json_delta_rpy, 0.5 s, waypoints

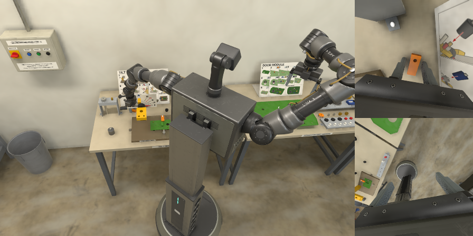R 409 -285 652, 0 0 -100, 0 -100 0, 110. L 181 782 14, 0 0 -100, 94 33 0, 40. Base. Camera -694 -362 1341, 56 42 -71, 63 -78 3

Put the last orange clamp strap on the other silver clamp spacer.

{"right": {"position": {"x": -0.1, "y": -0.1, "z": 0.0}}, "left": {"position": {"x": -0.3, "y": 0.2, "z": -0.4}, "rotation": {"roll": 0.1, "pitch": 0.0, "yaw": 0.0}, "grip": 0.13}}
